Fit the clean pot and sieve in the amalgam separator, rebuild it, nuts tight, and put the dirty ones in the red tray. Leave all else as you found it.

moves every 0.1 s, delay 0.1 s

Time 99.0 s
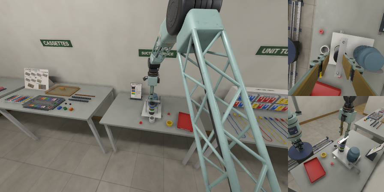C535 R518642442499600499513501599045e534491346

R505504507
hold
hold
hold
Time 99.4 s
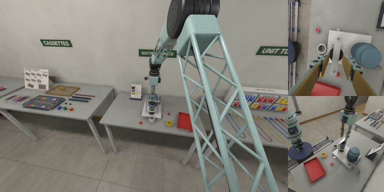C535 R522643446500600500517500599045e536494349

R500508500
R500516501
R500519501
R500514500
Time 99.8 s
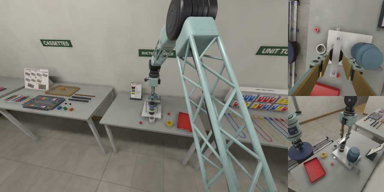C535 R522647447500600500517500599045e535495350

R500508499
hold
hold
R500499500500500500472
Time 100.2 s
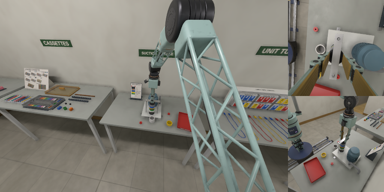C535 R522650446500600500517500599045e535497352

R500500500
hold
hold
hold
